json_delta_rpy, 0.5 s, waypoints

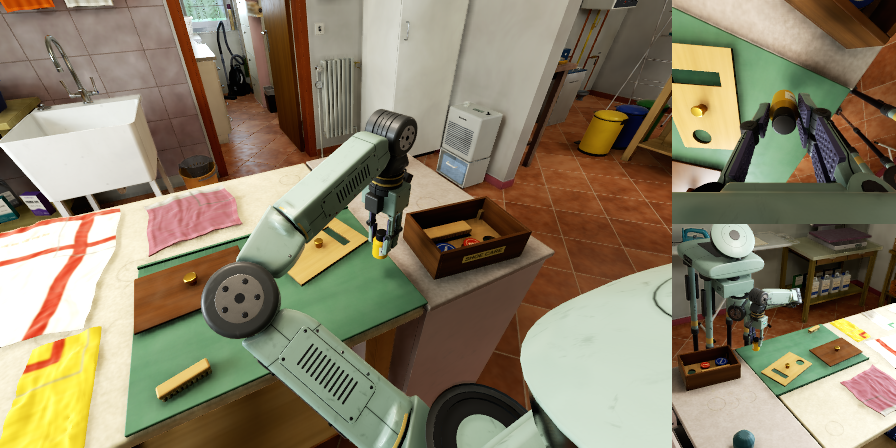R 618 -130 118, 0 0 -100, -94 -34 0, 34. Base. Camera 204 181 567, 71 -34 -62, -45 -89 -3

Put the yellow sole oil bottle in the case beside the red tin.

{"arm": {"position": {"x": -5.4, "y": -29.6, "z": 35.1}, "rotation": {"roll": 0.1, "pitch": 0.0, "yaw": -0.5}, "grip": 0.27}, "base": {"forward": 0.1, "left": -0.1, "turn_left": 0.0}}
